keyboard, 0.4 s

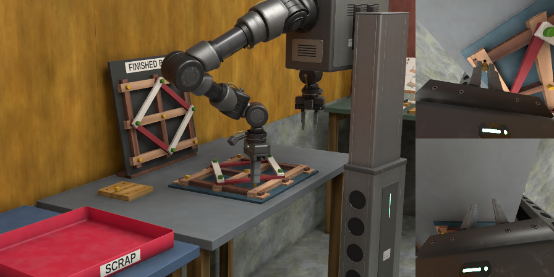R 401 500 2540, 0 100 0, 95 0 -32, 33. L 152 566 2023, 0 100 0, -24 0 97, 14. Base. Camera 1432, 0 21 98, 100 0 0

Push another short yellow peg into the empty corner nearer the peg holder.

L> d1 f10 w1 x14
